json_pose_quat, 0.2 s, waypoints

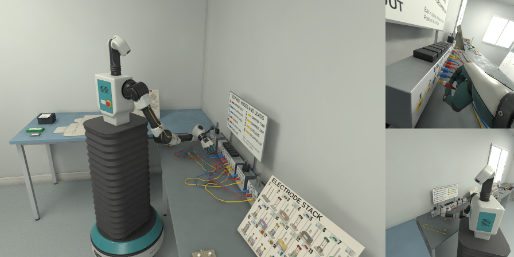R 381 -537 43, 10 -54 -84, -64 -68 36, 2, tips 20 34 106, 18 56 109, 6 46 63, -10 43 55, -22 42 50. Base. Camera -957 -1332 846, 74 56 -37, 61 -79 4
{"arm": {"position": [0.381, -0.537, 0.043], "rotation": [0.247, 0.906, -0.313, 0.142], "gripper": 0.002, "thumb": [0.020, 0.034, 0.106], "index": [0.018, 0.056, 0.109], "middle": [0.006, 0.046, 0.063], "ring": [-0.010, 0.043, 0.055], "little": [-0.022, 0.042, 0.050]}, "base": [0.000, 0.000, 0.000]}

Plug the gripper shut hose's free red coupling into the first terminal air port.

{"arm": {"position": [0.386, -0.541, 0.044], "rotation": [0.243, 0.912, -0.300, 0.138], "gripper": 0.000, "thumb": [0.021, 0.046, 0.100], "index": [0.020, 0.045, 0.102], "little": [-0.021, 0.042, 0.051]}}
